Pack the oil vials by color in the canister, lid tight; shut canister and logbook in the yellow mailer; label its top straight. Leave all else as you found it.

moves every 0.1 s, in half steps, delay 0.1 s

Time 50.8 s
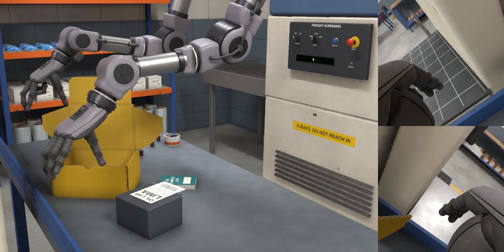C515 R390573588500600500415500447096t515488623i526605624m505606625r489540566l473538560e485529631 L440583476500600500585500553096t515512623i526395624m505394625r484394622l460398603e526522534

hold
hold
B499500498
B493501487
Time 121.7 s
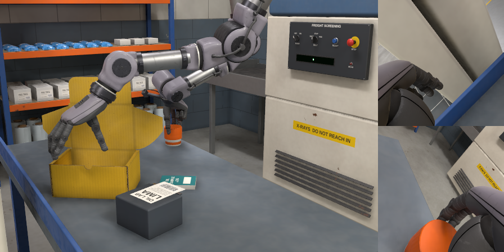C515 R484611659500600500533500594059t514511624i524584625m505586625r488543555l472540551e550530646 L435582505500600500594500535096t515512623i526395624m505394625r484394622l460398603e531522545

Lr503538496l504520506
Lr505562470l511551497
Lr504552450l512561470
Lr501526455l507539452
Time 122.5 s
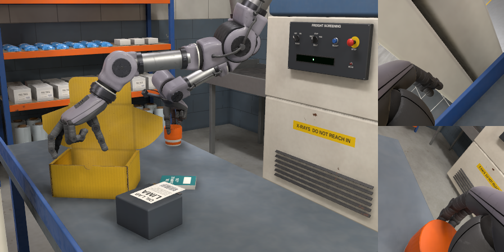C515 R484611659500600500533500594059t514511624i524584625m505586625r488543555l472540551e550530646 L435582505500600500594500535096t515512623i526395624m505394625r489460568l473463563e531522545

R500474500 L537492488502506511500t500493501i499507501m500507500
R485460491493492504500 L560488490503510519500t500491501i499509501m500510500
R454450477485476514500 L574480500505516530500i500505500m500505500
R441448464476460522500 L579474511508522538500t500495500i500504500m500505500
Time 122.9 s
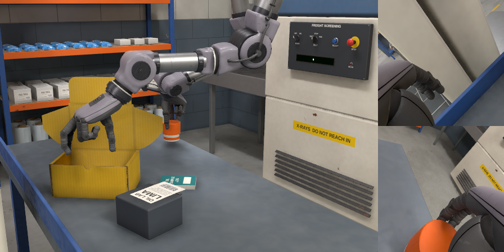C515 R482605658497600496529505596059t514510624i524584625m505585625r488543555l472540551e551530647 L444580503489599502595510530086t515504624i525403626m505402625r489460566l473462559e541527545

R447446451471450528500 L577472520508524542500t500491501i500503500m500504500r500500499
R460446445468446532500 L572472527506524543500t500498500i500500499m500501500r500500501
R469446444467444533500 L565472532508524542500t500501500i500501500m500501500r500500501
R472444442466444536500 L562472534509524544500
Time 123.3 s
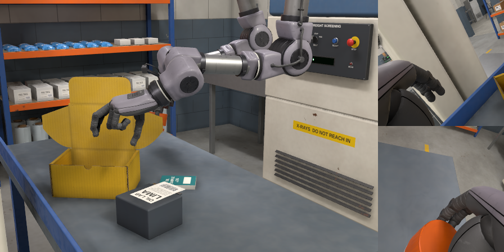C515 R470594646483594471490527596059t514511624i524584626m505585625r488543555l472540551e560528647 L459574508461591510592537514078t515498625i525405625m505405625r489460566l473462559e567532544

R477446441464444537500 L560472535509524544500i500501500
R482450445467446533500 L553474535510522541500r500500499
R485454450471452528500 L546478535508522538500
R486458452472456527500 L541480531508520535500
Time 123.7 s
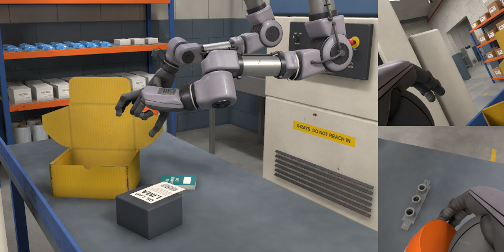C515 R465582633479579442446540574059t514511624i524584626m505585625r488543555l472540551e569523653 L470567517438575524577563503079t515501625i525406625m505406625r489460566l473462559e590530535

R489458450472456527500 L539480532507520533500
R491460453471454526500 L538480533507520533500
R491456449470452527500 L537478536509520537500
R492452443467448530500 L538476540509522540500
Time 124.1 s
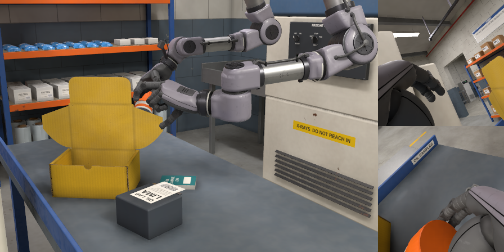C515 R464573622488562422419539543059t514511624i524584626m505586625r488543555l472540551e570522662 L479562524426557536559580496080t515501625i525406625m505406625r489460566l473462559e600525522

R494450439466444532500 L538474545508524542500
R496450438464444533500 L536476548509524544500
R497448436464444533500 L532476551509524544500
R501448435466444532500 L530476554509524544500
